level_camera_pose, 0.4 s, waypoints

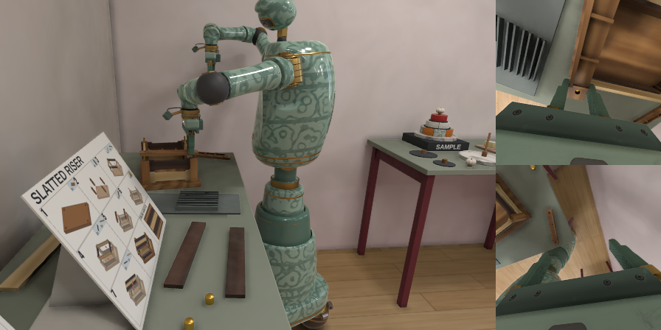R -179 114 1758, 0 100 1, 1 -1 100, 110. L -201 343 1223, 0 100 0, -29 0 96, 34. Base. Camera 485, 1 31 95, 100 -4 0
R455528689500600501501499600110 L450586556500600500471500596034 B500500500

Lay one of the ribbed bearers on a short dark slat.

R455528689500600500500500600110 L450586556500600500471500596000
